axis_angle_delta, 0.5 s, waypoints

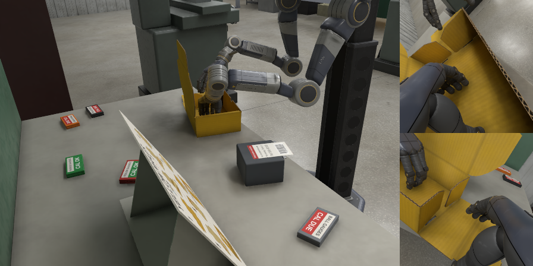R 450 -152 850, 13 33 -94, 96 20 20, 96, tips 15 -9 124, 21 103 125, 4 103 125, -13 103 122, -28 102 104. L 517 76 816, 2 -1 -100, 0 100 -1, 74, tips 15 -2 124, 21 -90 125, 4 -90 125, -13 -91 121, -27 -92 108. Base. Camera 837 1224 1380, -20 -87 -46, -97 25 -6

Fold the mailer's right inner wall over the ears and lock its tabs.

right position: -5.3 -3.1 -2.5; rotation: 0.04 -0.82 0.57 20.2; gripper: 9.4; thumb: 0.0 0.1 0.1; index: 0.0 -0.1 0.0; middle: 0.0 -0.1 0.0; ring: 0.0 -0.1 0.0; little: 0.0 0.0 0.0
left position: -0.2 0.2 -1.6; rotation: -0.55 0.82 -0.15 1.0; gripper: 7.1; thumb: -0.1 -0.2 0.0; index: 0.0 0.1 0.0; middle: 0.0 0.0 0.1; ring: 0.0 0.0 0.0; little: 0.0 0.0 0.0
base: 0.0 0.0 0.0
